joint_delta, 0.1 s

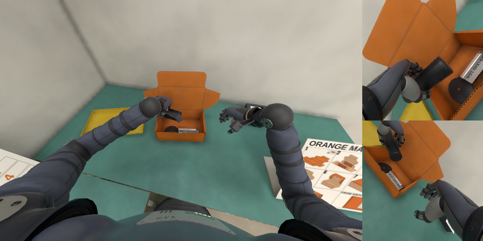R joints 21 28 -14 134 36 -99 16, 456 -169 194, 6 3 -100, 91 40 7, 44, tips 15 17 125, 21 76 126, 4 77 125, -12 77 122, -27 79 109. L joints 43 33 -52 118 16 -88 37, 545 125 158, 22 19 -96, -94 29 -16, 47, tips 15 -16 124, 21 -78 125, 4 -79 125, -12 -79 121, -27 -75 109. Torso joints 724. Base. Head 5 52. Camera 126 6 629, 62 5 -78, 8 -100 0

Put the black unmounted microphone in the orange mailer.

R499500501500500501500500t500500500i500500500m500500501r500500500l500500500 L509414472458411426570485t500476495i500512498m500507499r500504500l500500500
